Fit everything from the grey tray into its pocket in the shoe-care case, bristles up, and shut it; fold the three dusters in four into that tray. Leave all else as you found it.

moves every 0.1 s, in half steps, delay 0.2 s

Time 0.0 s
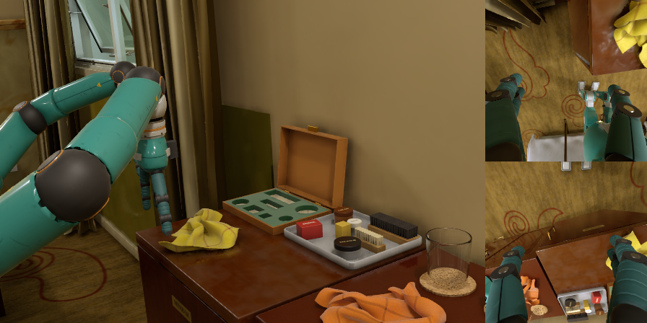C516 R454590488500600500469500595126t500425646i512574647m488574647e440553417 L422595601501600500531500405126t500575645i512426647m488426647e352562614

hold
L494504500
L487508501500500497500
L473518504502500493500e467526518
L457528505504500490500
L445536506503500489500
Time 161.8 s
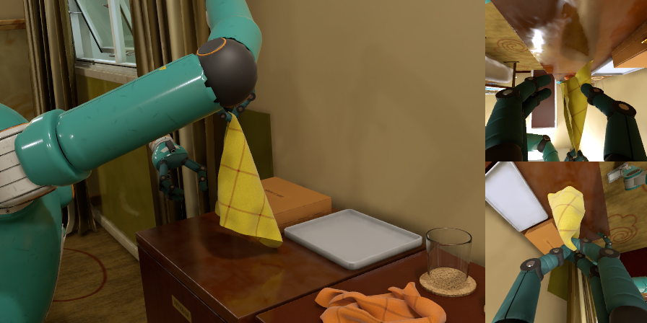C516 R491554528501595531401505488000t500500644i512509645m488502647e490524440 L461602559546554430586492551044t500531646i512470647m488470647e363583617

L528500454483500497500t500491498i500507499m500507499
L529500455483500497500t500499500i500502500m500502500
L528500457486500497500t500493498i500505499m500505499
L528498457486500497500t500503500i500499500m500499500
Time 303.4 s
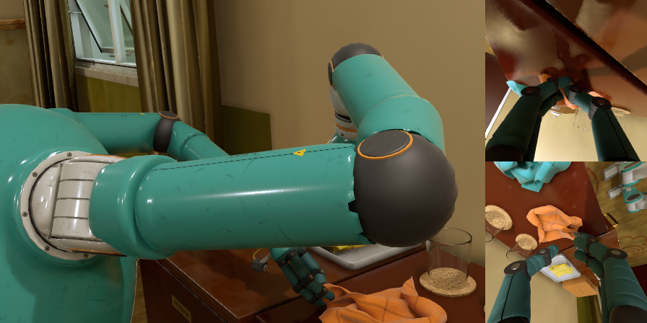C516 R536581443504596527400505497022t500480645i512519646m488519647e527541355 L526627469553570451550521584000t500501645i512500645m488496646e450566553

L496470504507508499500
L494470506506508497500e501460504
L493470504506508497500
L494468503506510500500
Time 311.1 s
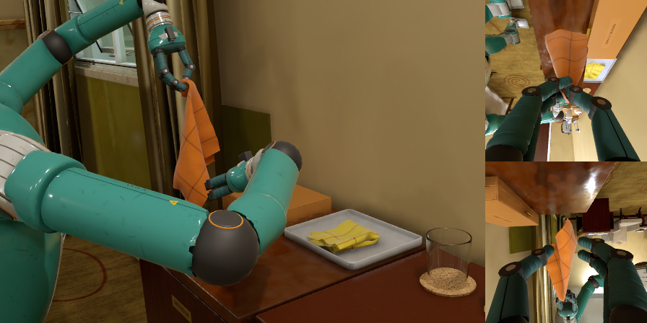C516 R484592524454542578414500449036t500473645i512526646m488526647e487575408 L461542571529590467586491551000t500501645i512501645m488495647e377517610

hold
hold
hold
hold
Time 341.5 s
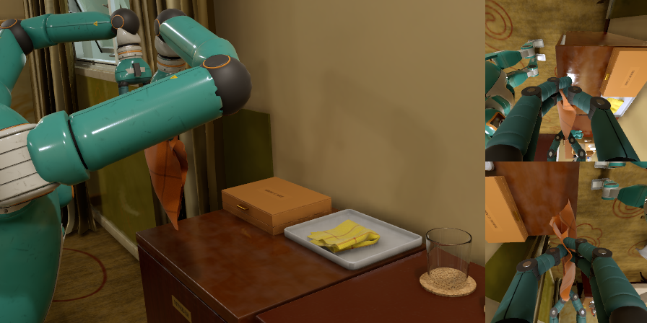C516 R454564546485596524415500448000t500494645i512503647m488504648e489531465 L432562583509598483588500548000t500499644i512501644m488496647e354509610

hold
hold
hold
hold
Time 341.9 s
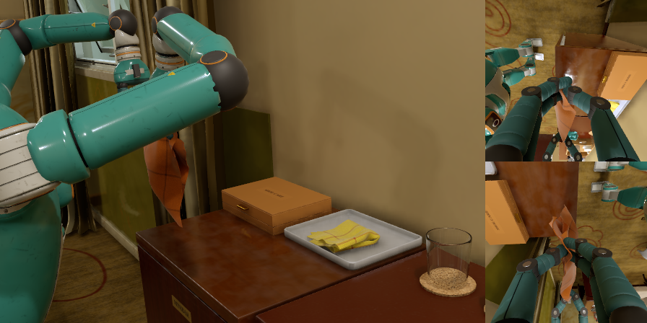C516 R454564546486596522414500448000t500494645i512503647m488504648e488529467 L432563583510598484586499551000t500499644i512501644m488496647e353509610

hold
hold
hold
hold
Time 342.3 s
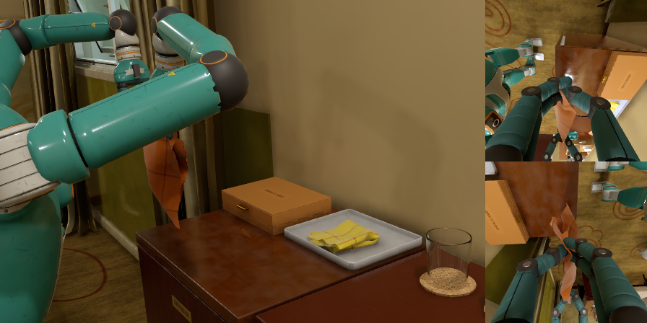C516 R454564546486596522414500448000t500494645i512503647m488504648e488529467 L432563583510598484586499551000t500499644i512501644m488496647e353509610

hold
hold
hold
Rt500526484i500479489m500477487
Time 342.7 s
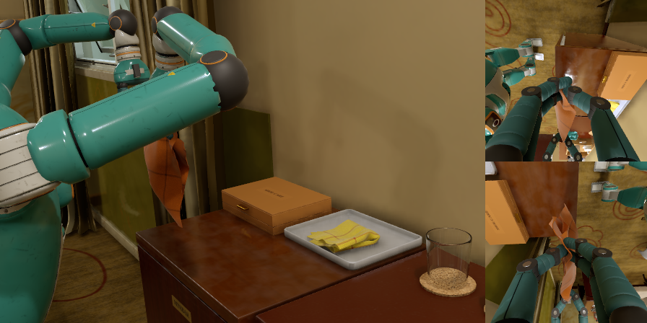C516 R454564546486596522414500448000t500494645i512503647m488504648e488529467 L432563583510598484586499551000t500499644i512501644m488496647e353509610

Rt500521489i500484492m500481490
Rt500516492i500487494m500485492
Rt500513494i500490496m500487494
Rt500512495i500491496m500488494
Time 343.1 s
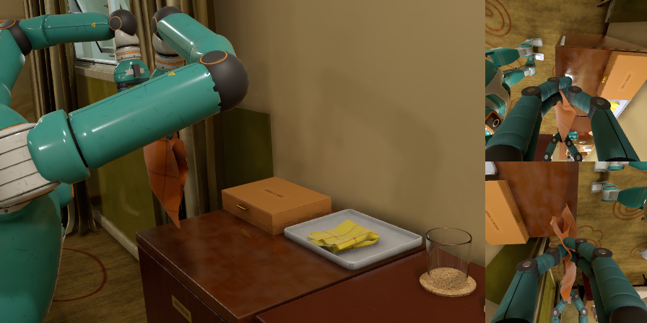C516 R454564546486596522414500448000t500493646i512504647m488505648e488529467 L432563583510598484586500551000t500499644i512501644m488496647e353509610

Rt500510496i500492497m500489495
Rt500510496i500493497m500489495
Rt500509496m500489495
Ri500494497m500490495
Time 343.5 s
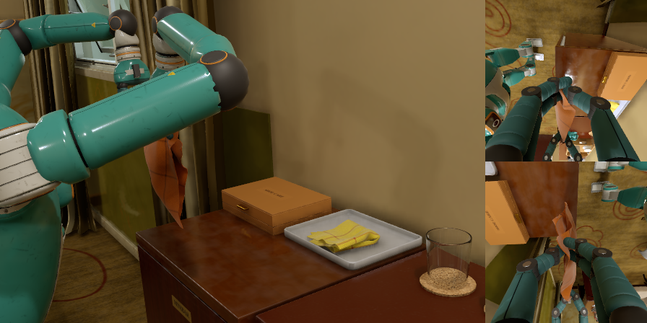C516 R455563546486596522414500448000t500492646i512504647m488507649e488529467 L431563584510598484586500551000t500499644i512501644m488496647e353509610

Rt500509496
Rt500508497
Ri500494498m500490496
hold
R504502496501500501500i500495498 L497500506500504503500
R504504496504498501500 L500498503500508503500
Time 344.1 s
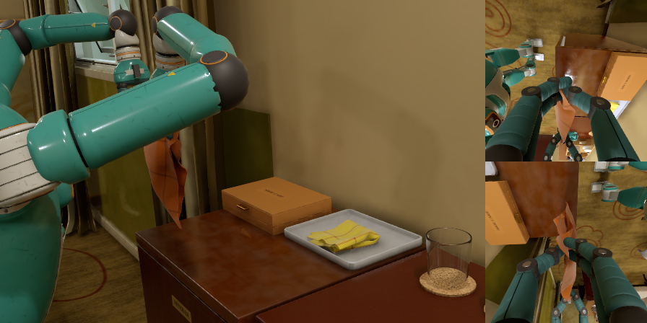C516 R455563546486596522414500449000t500491647i512504647m488507649e488529466 L431563584510598484586500551000t500499644i512501644m488496647e353509610

R504508496507496504500 L504494501500516500500
R504510496510496507500 L507490499499526499500
R504514496513494510500 L509490494497532500500
R503514497515494510500 L511488495496534499500
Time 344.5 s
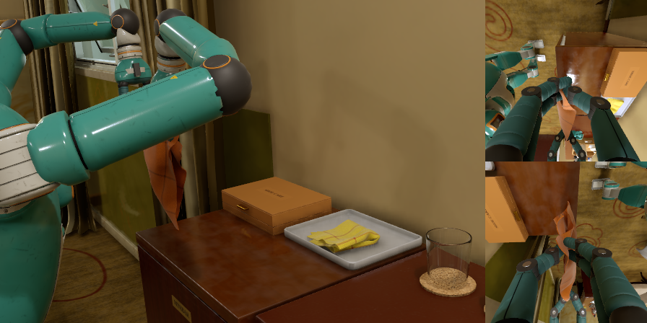C516 R455564546484596525415500447000t500491647i512504647m488507649e489531465 L432562584509598483589500546000t500499644i512501644m488496647e354509610

R501516499515494510500 L513488493496534499500
R500516500515492510500 L511486492496534499500
R500516500515492510500 L511488492496534499500e521492493
R501516501515494510500 L511486492494536497500
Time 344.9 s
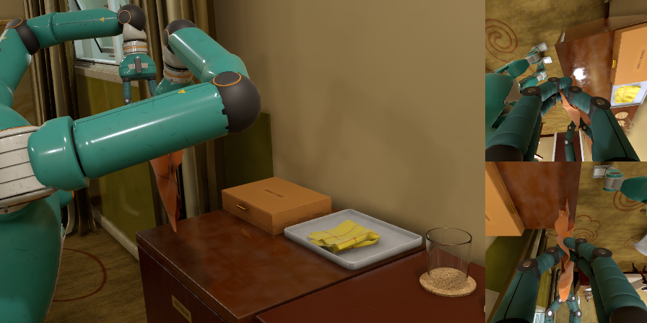C516 R455567546477591533417499444000t500492647i512504647m488505648e492537460 L434560582505598479597500524000t500499644i512501644m488495647e358509609

R501514501514494512500 L513486490494536497500
R500514500514492512500 L513488490494534500500
R500514500515492510500 L513490490494534500500
R501516501515494510500 L513492490494534500500
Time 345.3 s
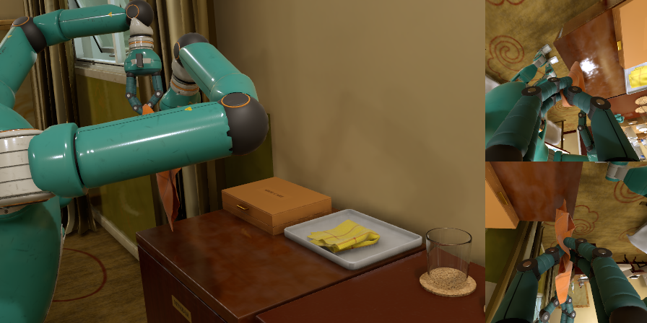C516 R455571546467584542421499439000t500492647i512504647m488504648e494545455 L437556580500597474600499495000t500499644i512501644m488495647e363508608

R501516504513494510500 L513492490494534500500
R500516506511494512500e502528484 L514492492494534500500
R500516506511492512500 L516492490494534500500
R500516503511492512500 L516494490494532503500
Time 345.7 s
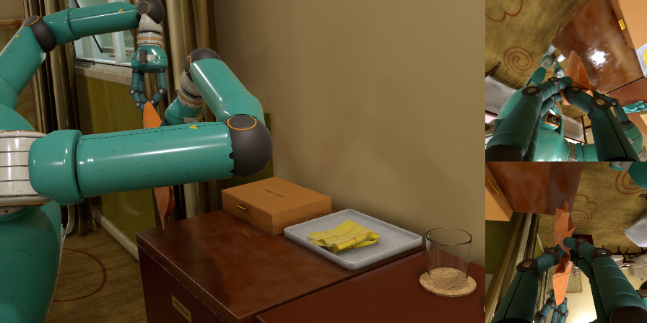C516 R455573547460578548424500435000t500492647i512504647m488504648e495553450 L439555578494596472597498474000t500499644i512501644m488495647e369508607

R500516503511494512500 L514494489494532503500
R500514506514494512500 L514492489493534501500e536498485
R500514506514492512500 L514494492493534501500
R499516504511492512500 L514494492496534501500
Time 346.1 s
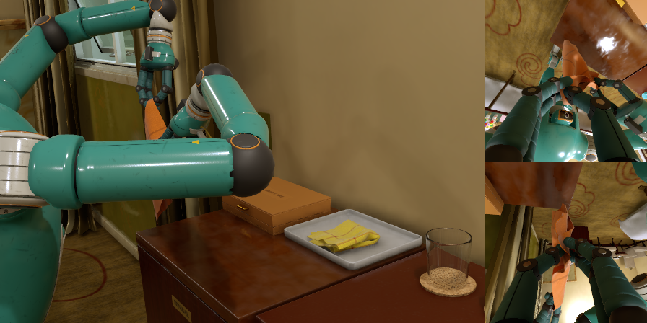C516 R454577548450569552427499431000t500492647i512504647m488504648e495559448 L442553576485594470586497449000t500499644i512501644m488495647e377509605

R499514504511492512500 L514492489496534501500
R499516504511494512500 L514494489494534503500
R500516506511494512500 L513494490494532503500
R500514506510492510500 L513496490496532501500
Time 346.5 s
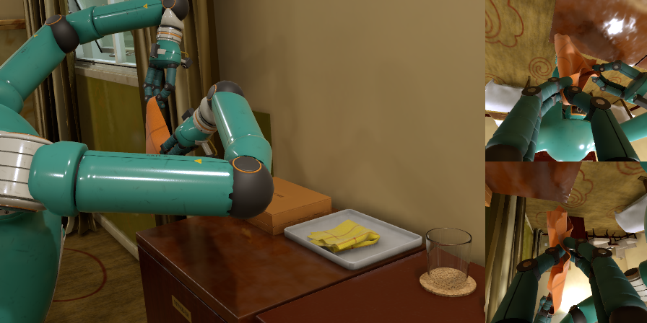C516 R454580549441559555432499427000t500492647i512504647m488504648e494568447 L445551574476593471570496429000t500499644i512501644m488495647e385509602

R497512506510492510500 L513496490497534503500
R497510506510494510500 L510498490497534503500e532498478
R497508506507494510500 L509498489497534503500e529492475
R497506506507492510500 L507496490499534504500e527488471
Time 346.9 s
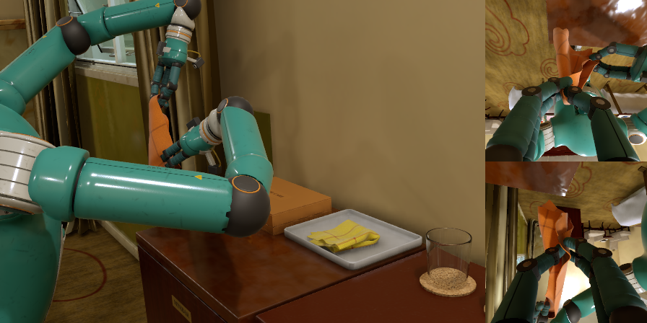C516 R454582550434551555435500424000t500492647i512504647m488504648e492575447 L448550572469591474554495416000t500499644i512501644m488495647e393510598

R497508506507492510500 L507498490499534504500e527490471
R498510507507492510500 L509498489499534504500e523484466
R497508508506494509500 L509498492499532504500e521476461
R496508507506494509500 L507496490497534503500e518472458
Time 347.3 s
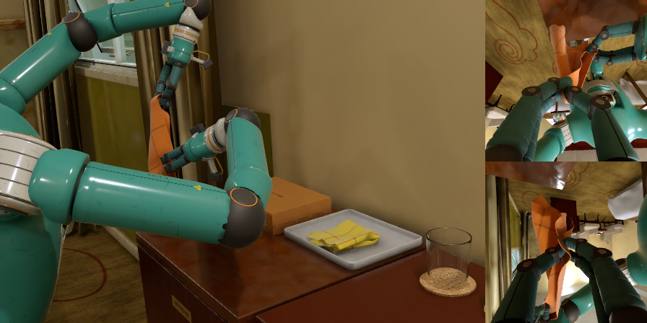C516 R453584551427542554440499420000t500492647i512504647m488504648e490580448 L449550570460590482529494404000t500499644i512501644m488495647e399508593

R497508506508492509500 L507498490497534503500e518476458
R497506506508492509500 L509498489499534504500e518478455
R497508506507494510500 L507498490499532504500e516480459
R497506506506494509500 L507496490497528503500e513484465
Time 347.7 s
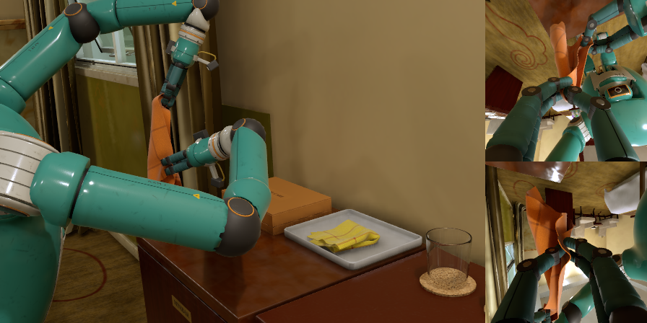C516 R452586553422534552445500417000t500492647i512504647m488504648e488585451 L451550568454589492505493400000t500499644i512501644m488495647e403503584

R499506504504496504500 L506498494499522501500e509490475
R499504504503496503500 L503500497500514503500e506496483
hold
L500500500500502500500
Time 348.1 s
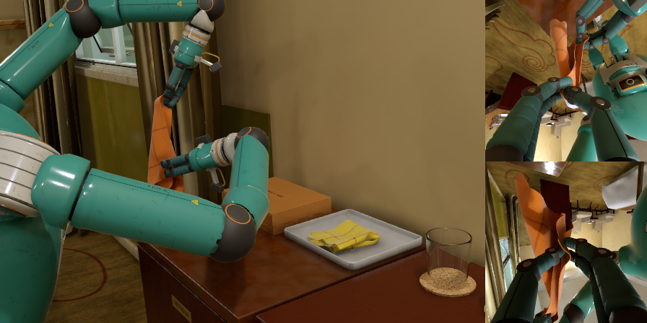C516 R451587554418528550448500415000t500492647i512504647m488504648e486588453 L452549567452588500486492401000t500499644i512501644m488495647e406500577

hold
hold
hold
hold
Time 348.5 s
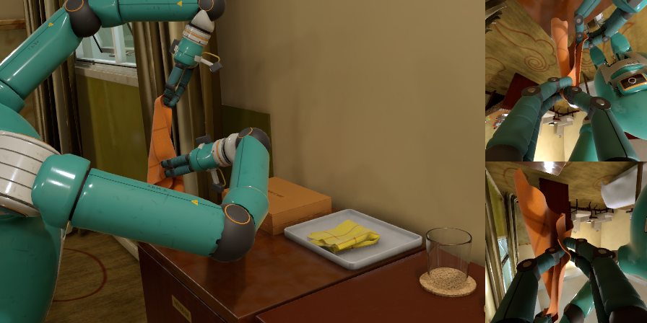C516 R451587554418528549449500414000t500492647i512504647m488504648e486589454 L452549567452587500485492401000t500499644i512501644m488495647e407499576

hold
Rt500505497i500498498m500496497
Rt500497498i500506499m500505498
Rt500489499i500514500m500514499
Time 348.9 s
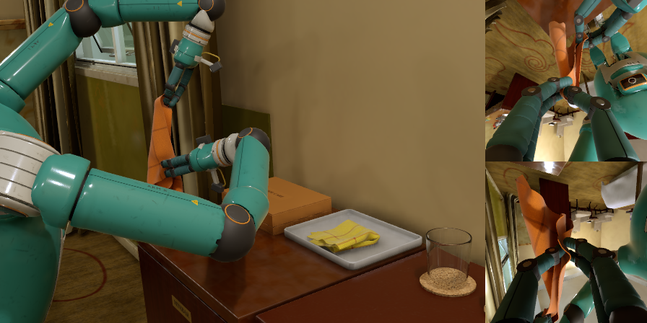C516 R451587554418528549449500414000t500492647i512504647m488504648e486589454 L452549567452587500485492401000t500499644i512501644m488495647e407499576

Rt500488499i500515500m500515499
Rt500490500m500512500
hold
Ri500502500
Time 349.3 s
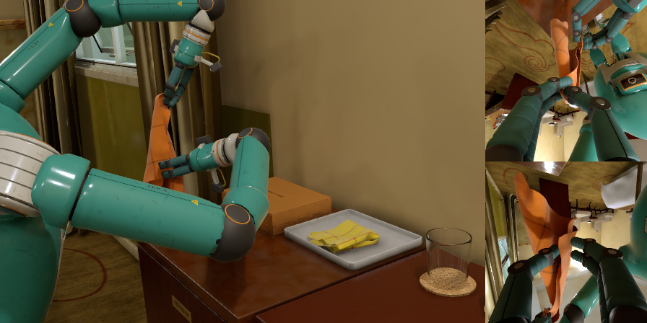C516 R451587554418528549449500414014t500483646i512515647m488514647e486589454 L452549567451587500485492401000t500499644i512501644m488495647e407499576

hold
hold
hold
hold
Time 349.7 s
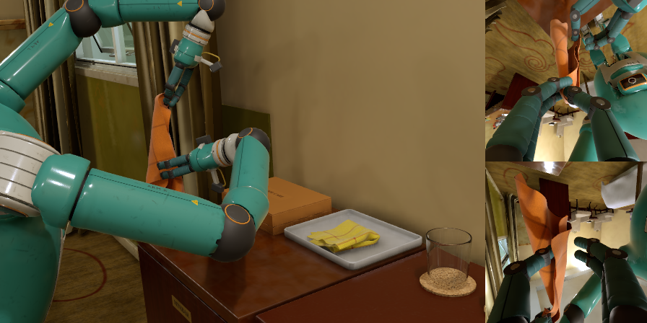C516 R451587554418528549449500414025t500479646i512520647m488520647e486589454 L452549567451587500485492401000t500499644i512501644m488495647e407499576

hold
hold
hold
hold
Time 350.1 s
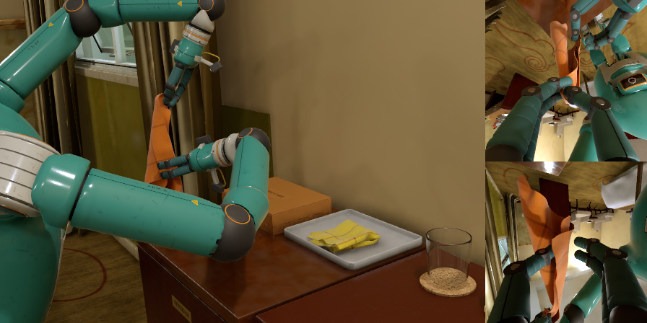C516 R451587554418528549449500414025t500479646i512520647m488520647e486589454 L452549567451587500485492401000t500499644i512501644m488495647e407499576

hold
hold
hold
hold
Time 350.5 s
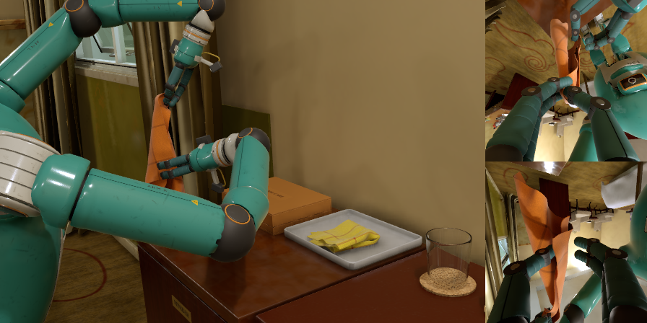C516 R451587554418528549449500414025t500479646i512520647m488520647e486589454 L452549567451587500485492401000t500499644i512501644m488495647e407499576

hold
hold
hold
hold
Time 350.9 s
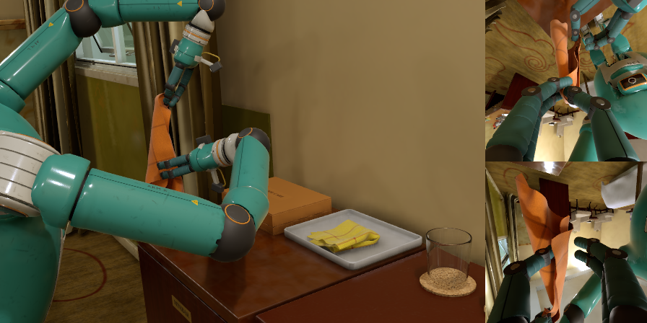C516 R451587554418528549449500414025t500479646i512520647m488520647e486589454 L452549567451587500485492401000t500499644i512501644m488495647e407499576

hold
R501500496t500505500i500495500m500495500
R503498494
R501498496t500505500i500495500m500495500
Rt500505500i500495500m500495500
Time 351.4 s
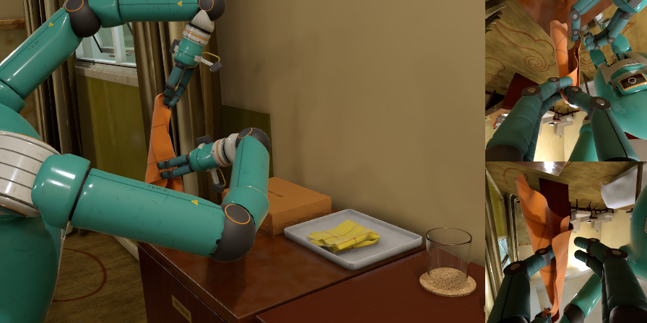C516 R451587554418528549449500414023t500479646i512519647m488520647e486589454 L452549567451587500485492401000t500499644i512501644m488495647e407499576

Rt500505500i500495500m500495500
Rt500505500i500495500m500495500
Rt500505500i500494500m500495500
Rt500505500i500494500m500495500
